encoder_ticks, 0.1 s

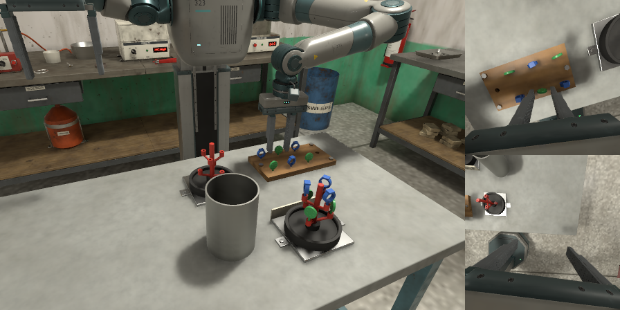R joints 135 71 -118 115 108 -98 41, 471 -441 298, 0 0 -100, 0 -100 0, 128. L joints 89 28 -105 117 82 -77 85, 498 82 39, 0 0 -100, -8 -100 0, 42. Torso joints 684. Base. Camera 1206 -316 480, -81 29 -51, 32 95 2
3582,2860,703,3357,3279,938,2519,128,3056,2362,856,3376,2977,1174,3020,42,684,0,0,2048

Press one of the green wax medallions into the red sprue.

3582,2860,702,3357,3279,938,2519,128,3056,2362,856,3375,2977,1174,3019,42,684,0,0,2048
